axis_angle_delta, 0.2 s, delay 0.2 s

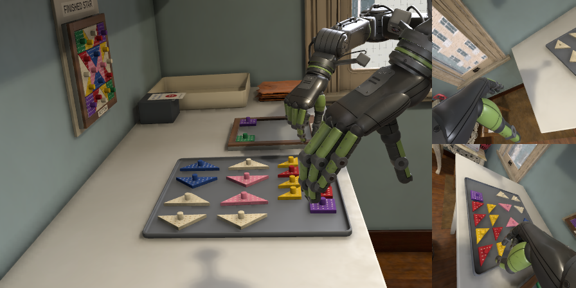R 392 -245 835, 0 0 -100, 82 58 0, 14, tips 15 26 124, 15 68 125, 7 44 73, -10 40 66, -21 39 59. L 498 316 971, 0 0 -100, -100 0 0, 96, tips 15 12 123, 21 -106 124, 4 -106 125, -13 -107 122, -28 -104 102. Base. Camera 709 846 1223, -8 -94 -33, -99 11 -8

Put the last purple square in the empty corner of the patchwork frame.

right position: 2.3 11.9 -0.5; rotation: -0.05 -0.02 1.00 3.2; gripper: 1.5; thumb: 0.0 -0.1 0.0; index: 0.0 0.0 0.0; middle: 0.0 0.0 0.0; ring: 0.0 0.0 0.0; little: -0.1 0.0 0.0
left position: 0.1 0.1 -0.1; rotation: -0.86 -0.50 0.06 0.1
